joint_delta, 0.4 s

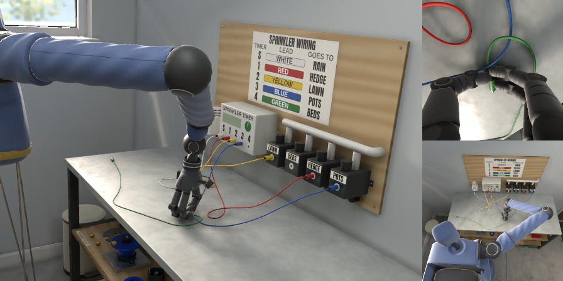R joints 98 57 -124 115 -61 -3 -63, 618 -367 883, -3 7 -100, -89 -46 0, 0, tips 0 -14 157, 15 3 158, -15 14 160. Torso joints 807. Base. Camera -160 -1661 1583, 53 80 -27, 84 -54 6

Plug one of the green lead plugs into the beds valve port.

R514505507510484509506500t500512494i500491496m500487495 B500500500
